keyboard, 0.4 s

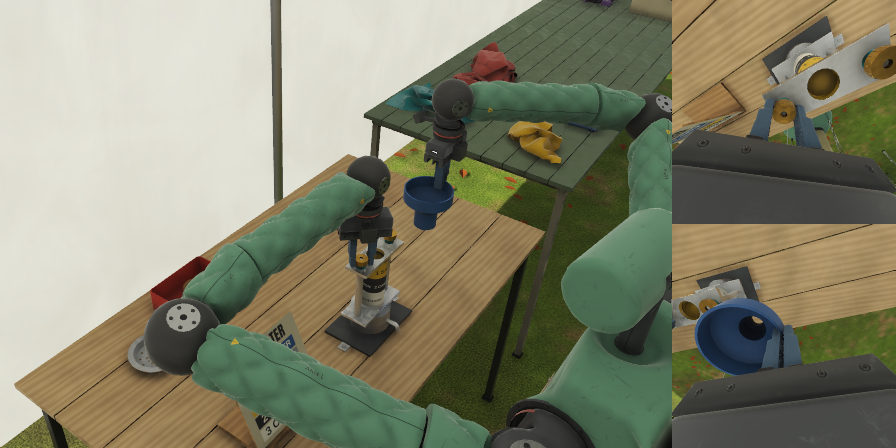R 272 847 1333, 0 100 0, 58 0 81, 3. L 90 936 1152, -1 100 -1, 98 1 19, 29. Base. Camera 1169, 2 59 81, 100 -4 0

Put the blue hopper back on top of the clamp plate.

R> x3 L> e5 x29
